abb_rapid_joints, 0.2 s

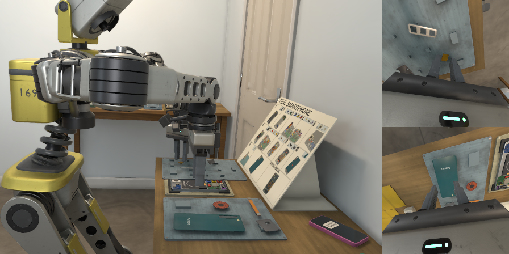R joints 100 58 -103 121 -88 83 -121, 374 -218 127, 0 0 -100, -6 100 0, 40. L joints 99 61 -125 123 -102 65 -58, 344 255 23, 0 0 -100, -86 50 0, 23. Torso joints 395. Base. Camera 308 -992 423, 5 97 -22, 100 -4 5
T_ROB_R: MoveAbsJ [99.9,57.6,-103.3,121.0,-88.2,83.0,-120.6], vmax, fine, tool0;
T_ROB_R: g_MoveTo 39.8;
T_ROB_L: MoveAbsJ [98.9,61.4,-125.1,122.7,-101.8,65.0,-57.6], vmax, fine, tool0;
T_ROB_L: g_MoveTo 23.0;
Set_torso [394.9];
Set_base [0.0,0.0,0.0];

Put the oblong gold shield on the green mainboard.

T_ROB_L: MoveAbsJ [98.7,61.2,-125.1,122.4,-101.9,64.8,-57.6], vmax, fine, tool0;
